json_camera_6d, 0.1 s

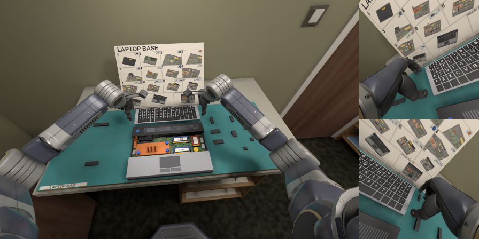R 107 -56 739, 0 65 76, -9 -76 65, 37, tips 15 11 125, 15 82 125, 6 44 75, -10 40 66, -22 39 60. L -231 -31 716, 0 65 76, 21 74 -64, 55, tips 16 -12 124, 24 -82 125, 7 -82 125, -10 -40 66, -21 -39 59. Base. Camera 1430, 0 -65 -76
{"right": {"position": [0.107, -0.056, 0.739], "rotation": [-0.996, 0.067, -0.060, -0.089, -0.756, 0.649], "gripper": 0.037, "thumb": [0.015, 0.011, 0.125], "index": [0.015, 0.082, 0.125], "middle": [0.006, 0.044, 0.075], "ring": [-0.010, 0.040, 0.066], "little": [-0.022, 0.039, 0.060]}, "left": {"position": [-0.231, -0.031, 0.716], "rotation": [0.979, -0.153, 0.138, 0.206, 0.742, -0.638], "gripper": 0.055, "thumb": [0.016, -0.012, 0.124], "index": [0.024, -0.082, 0.125], "middle": [0.007, -0.082, 0.125], "ring": [-0.010, -0.040, 0.066], "little": [-0.021, -0.039, 0.059]}, "base": [0.000, 0.000, 0.000]}

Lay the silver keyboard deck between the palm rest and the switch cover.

{"right": {"position": [0.106, -0.047, 0.748], "rotation": [-0.996, 0.070, -0.062, -0.094, -0.755, 0.649], "gripper": 0.037, "thumb": [0.015, 0.011, 0.125], "index": [0.015, 0.082, 0.125], "middle": [0.006, 0.044, 0.075], "ring": [-0.010, 0.040, 0.067], "little": [-0.021, 0.039, 0.059]}, "left": {"position": [-0.230, -0.023, 0.726], "rotation": [0.978, -0.153, 0.139, 0.206, 0.742, -0.638], "gripper": 0.055, "thumb": [0.015, -0.012, 0.124], "index": [0.024, -0.081, 0.125], "middle": [0.007, -0.082, 0.125], "ring": [-0.010, -0.040, 0.066], "little": [-0.021, -0.039, 0.059]}, "base": [0.000, 0.000, 0.000]}
